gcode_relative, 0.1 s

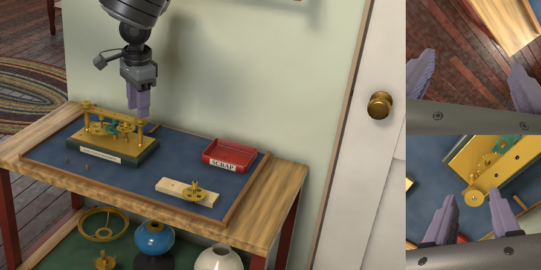R 379 -434 151, 3 -1 -100, 61 79 1, 40. L 393 -11 218, -2 -16 -99, -79 -60 11, 94. Base. Camera -637 -917 723, 83 26 -50, 33 -94 6

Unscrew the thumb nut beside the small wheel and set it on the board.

T1 G91 G1 X0.7 Y0.1 Z-8.8 A0.2 B-0.1 C-1.3 S40.3
